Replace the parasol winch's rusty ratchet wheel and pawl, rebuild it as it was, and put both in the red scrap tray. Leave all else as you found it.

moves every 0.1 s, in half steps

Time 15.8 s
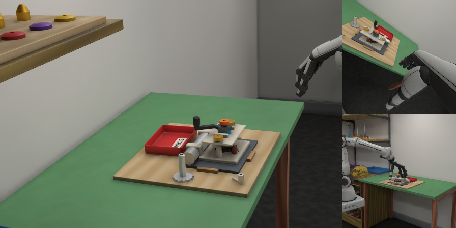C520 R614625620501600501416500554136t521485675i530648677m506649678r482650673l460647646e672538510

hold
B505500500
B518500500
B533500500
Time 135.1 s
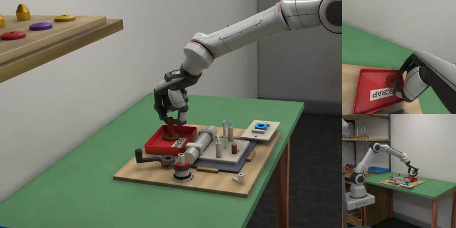C520 R497648638499600503438497578004t524547655i526581658m509564589r486560580l469559573e604553559

Rt500498499i500502499
Rt501498500i500502500
Rt500496500i499506500m500499506r500500504l500500503
Rt500498500i499505500m500499508r500498505l500498504
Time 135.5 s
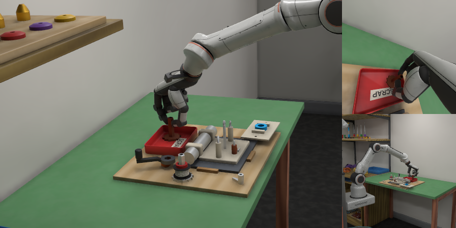C520 R497649638499600502438498578009t525544655i525585657m509564591r486560581l469559573e604553559

Rt500501500m500500508r500496506l501497508
Rt500502500i500500499m500500508r500498507
R500488500m500500503r500500506l500500504
R501468498m500500503r500501505l500500503
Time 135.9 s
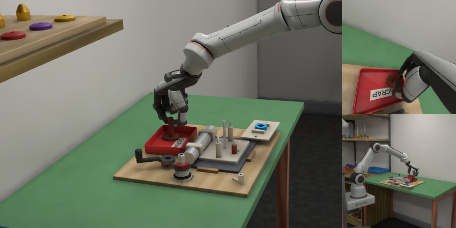C520 R497649638499600502438498578010t525545655i525588657m509563601r486557589l470556581e604553559

R514450487500506500500m500500503r500500503
R535444466500516500500r500500503l501500502
R553450447500524500500m500500503l501500502
R565460436498528499500m500499502
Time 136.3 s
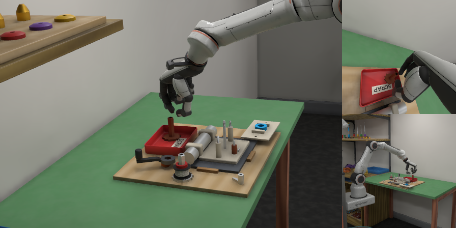C520 R504637631498600503447497585009t525545655i525588656m509562604r486557594l470556584e612547553

R570470433499528498500
R573474428497530497500
R573476428497530497500
R573478430497528495500
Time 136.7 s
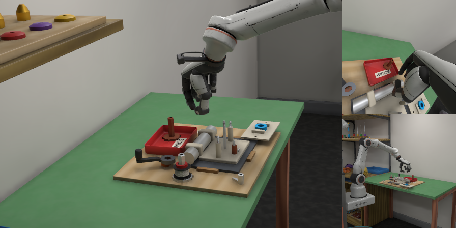C520 R519631616498600502467497594009t525545655i525588656m509562605r486557594l470556585e625541542

R573480428497528495500
R573484428497530497500
R570500431497530497500
R567524434497528497500
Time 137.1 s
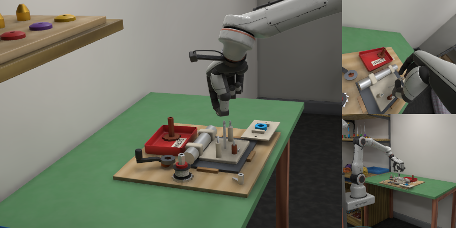C520 R534629601498600502489498599009t525545655i525588656m509562605r486557594l470556585e638538534

R553546449497526497500
R534558468497524497500
R517556484497518495500
R508542494497512497500
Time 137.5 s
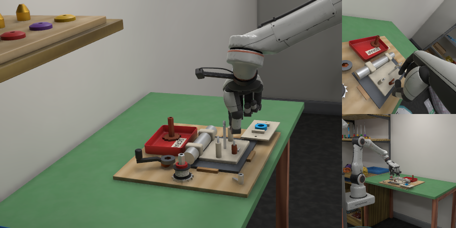C520 R542640593499600501506499600009t525545655i525588656m509561605r486557594l470556585e638538534

R503524497
R502508501498502499500
R502500501
hold
